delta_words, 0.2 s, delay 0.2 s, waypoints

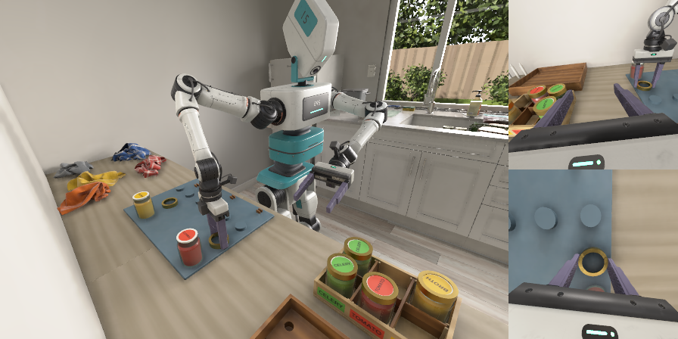R -158 534 620, 0 100 0, 55 0 -83, 67. L 153 398 606, -63 27 -73, -76 -2 65, 100. Base. Camera 1419, -3 42 91, 100 7 0

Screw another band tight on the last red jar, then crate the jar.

R up 13 tipaway 0 close 6 L up 1 tipaway 0 B500500500
